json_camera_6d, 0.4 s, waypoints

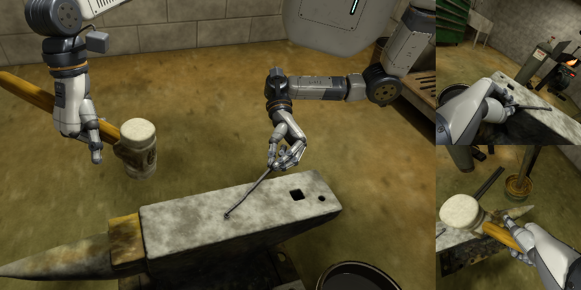R -199 -11 590, 42 46 78, -45 85 -26, 0, tips 64 97 78, 21 33 77, 5 30 64, -11 29 57, -27 33 62. L 129 43 717, -54 80 -27, -82 -43 38, 0, tips 15 -41 124, 24 -52 126, 9 -53 124, -9 -40 63, -21 -40 57. Camera 539, 6 -70 -71
{"right": {"position": [-0.199, -0.011, 0.590], "rotation": [0.787, 0.238, -0.569, -0.448, 0.855, -0.262], "gripper": 0.000, "thumb": [0.064, 0.097, 0.078], "index": [0.021, 0.033, 0.077], "middle": [0.005, 0.030, 0.064], "ring": [-0.011, 0.029, 0.057], "little": [-0.027, 0.033, 0.062]}, "left": {"position": [0.129, 0.043, 0.717], "rotation": [-0.188, -0.422, -0.887, -0.821, -0.429, 0.378], "gripper": 0.000, "thumb": [0.015, -0.041, 0.124], "index": [0.024, -0.052, 0.126], "middle": [0.009, -0.053, 0.124], "ring": [-0.009, -0.040, 0.063], "little": [-0.021, -0.040, 0.057]}}

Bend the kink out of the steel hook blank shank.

{"right": {"position": [-0.198, -0.015, 0.585], "rotation": [0.782, 0.209, -0.587, -0.438, 0.854, -0.280], "gripper": 0.000, "thumb": [0.064, 0.096, 0.079], "index": [0.022, 0.031, 0.066], "middle": [0.006, 0.033, 0.057], "ring": [-0.012, 0.032, 0.051], "little": [-0.027, 0.034, 0.059]}, "left": {"position": [0.129, 0.038, 0.713], "rotation": [-0.187, -0.424, -0.886, -0.820, -0.429, 0.378], "gripper": 0.000, "thumb": [0.019, -0.071, 0.108], "index": [0.019, -0.035, 0.118], "middle": [0.005, -0.038, 0.116], "ring": [-0.010, -0.040, 0.059], "little": [-0.021, -0.040, 0.054]}}
